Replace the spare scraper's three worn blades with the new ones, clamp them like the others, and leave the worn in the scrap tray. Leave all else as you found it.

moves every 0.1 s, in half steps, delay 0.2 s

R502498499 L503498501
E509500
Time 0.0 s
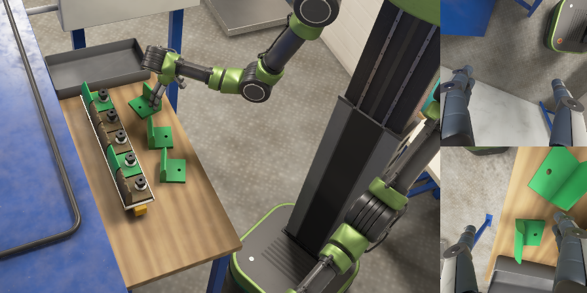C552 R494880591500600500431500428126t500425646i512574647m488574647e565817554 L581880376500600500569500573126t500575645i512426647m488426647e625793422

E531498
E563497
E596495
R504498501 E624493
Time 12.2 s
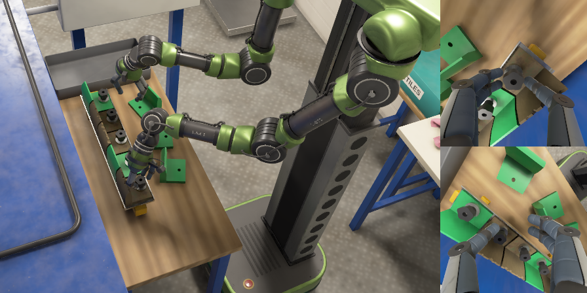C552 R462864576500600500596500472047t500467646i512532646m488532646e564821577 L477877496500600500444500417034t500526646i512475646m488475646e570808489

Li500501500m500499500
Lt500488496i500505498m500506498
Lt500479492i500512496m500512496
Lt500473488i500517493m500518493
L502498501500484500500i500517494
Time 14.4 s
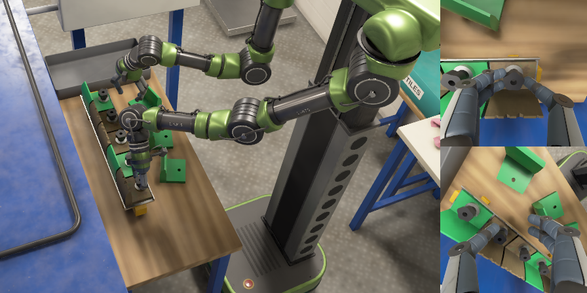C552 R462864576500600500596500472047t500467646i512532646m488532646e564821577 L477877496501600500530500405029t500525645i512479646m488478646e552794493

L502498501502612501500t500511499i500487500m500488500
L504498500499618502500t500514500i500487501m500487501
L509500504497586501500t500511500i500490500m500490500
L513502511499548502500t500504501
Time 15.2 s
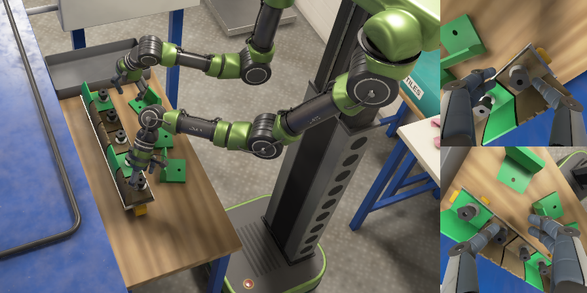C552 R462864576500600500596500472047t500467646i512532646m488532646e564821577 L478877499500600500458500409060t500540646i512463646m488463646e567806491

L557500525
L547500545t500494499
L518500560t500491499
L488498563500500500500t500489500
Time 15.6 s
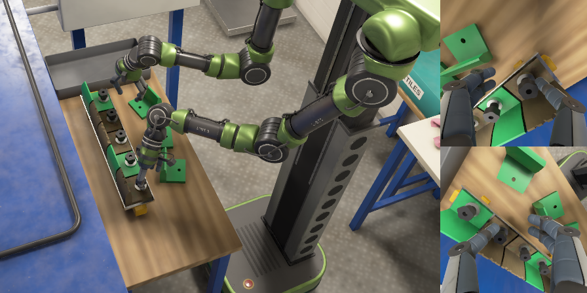C552 R461864576500600500596500472047t500467646i512532646m488532646e564821577 L485877501500600500459500409067t500546646i512462647m488462646e573810491

L453496546t500489500
L431498523t500494500
L436500485t500500501
L455500454t500504501
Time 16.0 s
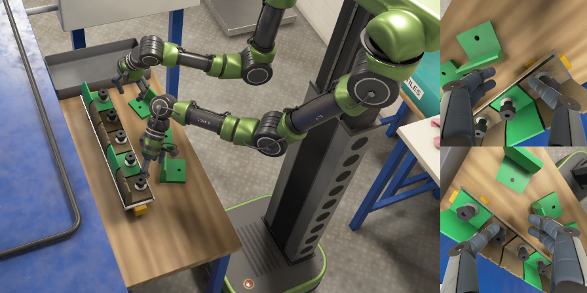C552 R462864576500600500596500472047t500467646i512532646m488532646e564821577 L484877510500600500459500409053t500533645i512462647m488462646e571808495

L492498438t500506501
L524498436t500507500
L553498454t500508500
L572500479t500504500
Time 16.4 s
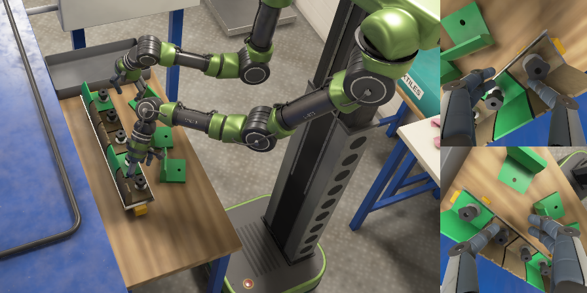C552 R461865576500600500596500472047t500467646i512532646m488532646e564821577 L475877505500600500458500409054t500533645i512462647m488462646e564804495

L567500517t500499500
L547498545t500496500
L516498559t500494500
L484498561t500492500
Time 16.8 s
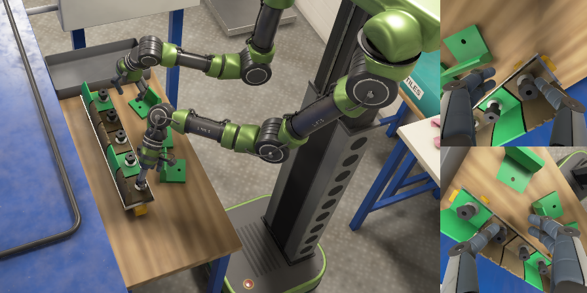C552 R462864576500600500596500472047t500467646i512532646m488532646e564821577 L485877501500600500458500409066t500545646i512462647m488462646e573810491

L453498546t500492500
L431496524t500494500
L436498485
L455500454t500504500
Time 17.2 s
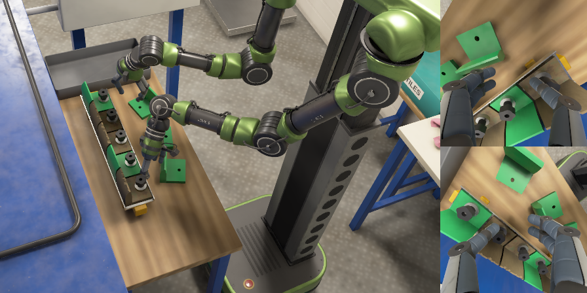C552 R462864576500600500596500472047t500467646i512532646m488532646e564821577 L484877510500600499460500408055t500534645i512462647m488462646e571808495

L490500438t500507500
L522498435t500508500
L553498454t500509500
L572500479t500505500
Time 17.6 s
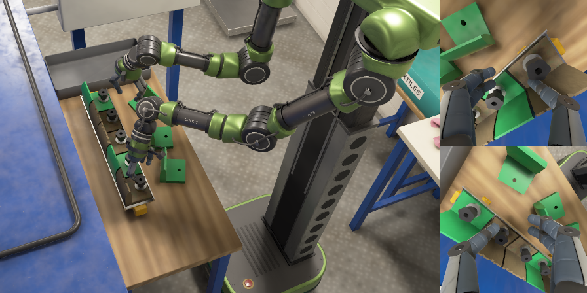C552 R461865577500600500596500472047t500467646i512532646m488532646e564821577 L475877505500600500458500409055t500534645i512462647m488462646e564804495

L566500516
L547500545t500497501
L514500558t500494501
L484500561t500492500
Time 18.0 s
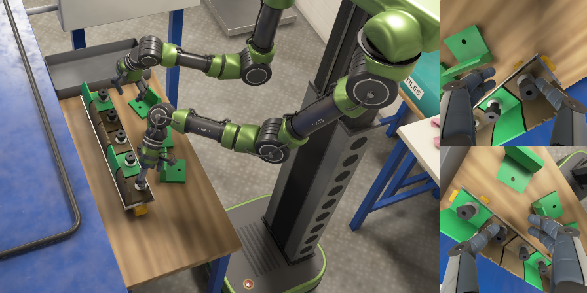C552 R462864576500600500596500472047t500467646i512532646m488532646e564821577 L485877501500600500458500409067t500546645i512462647m488462646e573810491

L454498545t500490500
L430496526t500491500
L430498489t500498500
L452500457t500503500
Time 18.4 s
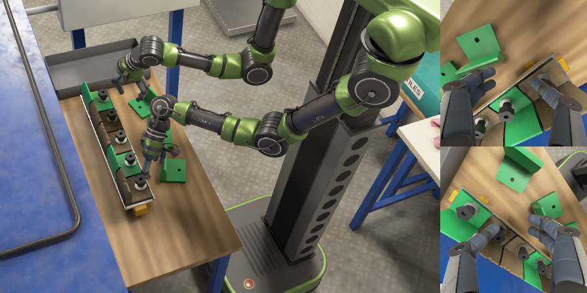C552 R463864576500600500596500472047t500467646i512532646m488532646e564821577 L485877510500600499460499408055t500534645i512462647m488462646e571808495

L487500438t500506501
L521496437t500506501
L551496458t500505500
L568498484t500502500
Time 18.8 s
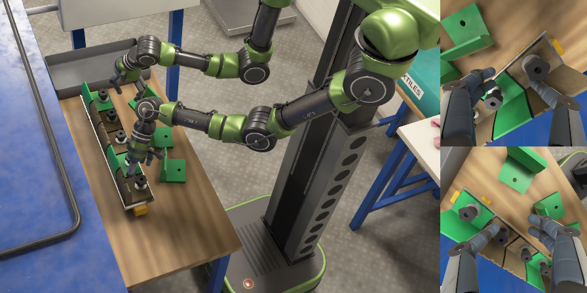C552 R461865576500600500596500472047t500467646i512532646m488532646e564821577 L476877504500600500459500409057t500536646i512462647m488462646e564804495

L561498520
L543498545t500498500
L512498559t500497500
L483498558t500497500
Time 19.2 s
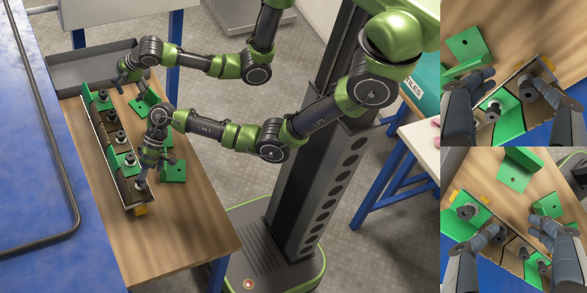C552 R462864576500600500596500472047t500467646i512532646m488532646e564821577 L486877502500600500459500409063t500542646i512462647m488462646e573810491

L454498540t500498500
L439498515
L442500481t500504500
L460500454
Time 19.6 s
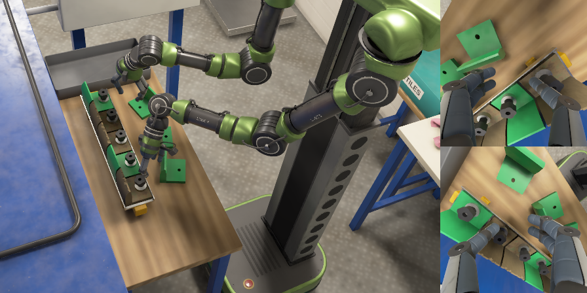C552 R462864576500600500596500472047t500467646i512532646m488532646e564821577 L483876510500600499459500409055t500534645i512462647m488462646e571808495

L492498438t500506500
L517496437
L520494441t500503500
L506492450t500499500
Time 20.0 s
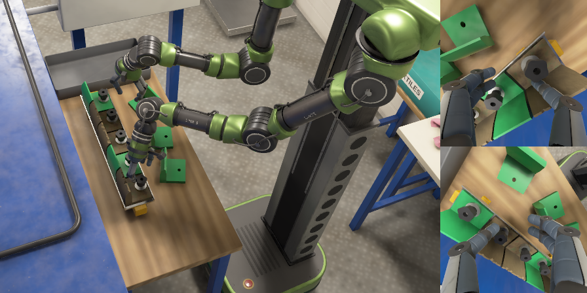C552 R461865576500600500596500472047t500467646i512532646m488532646e564821577 L476877504500600500458500409061t500541645i512462647m488462646e564804494

L496492467t500498500
hold
Lt500498500
hold
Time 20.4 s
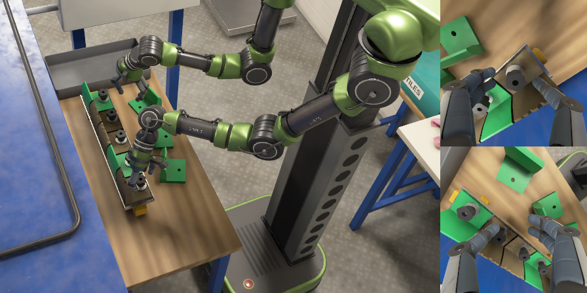C552 R462864576500600500596500472047t500467646i512532646m488532646e564821577 L478876496500600500459500409061t500541645i512462647m488462646e567807490

hold
hold
hold
Lt500496500i500504500m500504500
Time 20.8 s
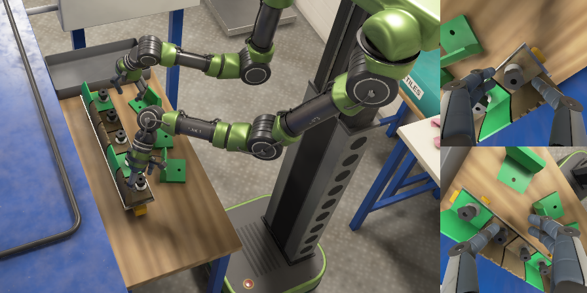C552 R461864576500600500596500472047t500467646i512532646m488532646e564821577 L477876496500600500459500409060t500539645i512462647m488462646e567806490

Lt500495500i500505500m500505500
Lt500495500i500505500m500505500
Lt500495500i500505500m500505500
Lt500495500i500505500m500505500
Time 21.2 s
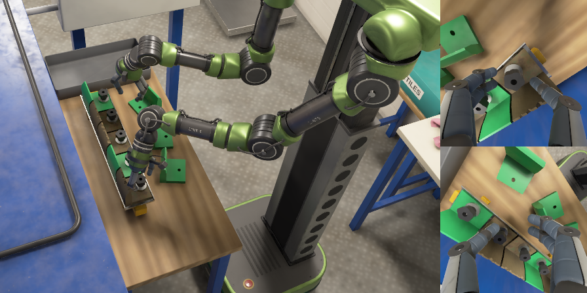C552 R462864576500600500596500472047t500467646i512532646m488532646e564821577 L477876496500600500459500409053t500536645i512465647m488466647e567806490

Lt500495500i500505500m500505500
Lt500495500i500505500m500505500
Lt500495500i500505500m500505500
Lt500495500i500505500m500505500
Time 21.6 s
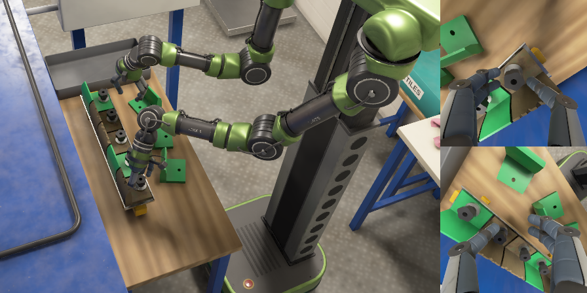C552 R462864576500600500596500472047t500467646i512532646m488532646e564821577 L477876496500600500459500409042t500530646i512471647m488471647e567806490

Lt500495500i500505500m500505500
Lt500495500i500505500m500505500
Lt500499500i500505500m500505500
Lt500501500i500505500m500501500
